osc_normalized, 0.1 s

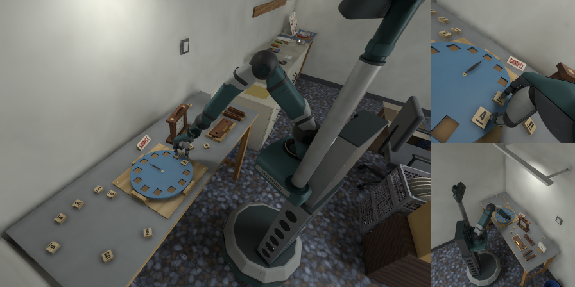R 446 382 69, -20 13 -97, 91 40 -13, 24, tips 15 20 124, 15 74 126, 6 43 74. Base. Camera -206 744 847, 54 -49 -68, -61 -79 9

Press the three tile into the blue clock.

[0.005, 0.001, -0.030, 0.000, 0.000, 0.000, 0.50, 0.000, 0.000, 0.000, 0.000, 0.000, 0.000, 0.000, 0.000, 0.000, 0.000, 0.000, 0.000]
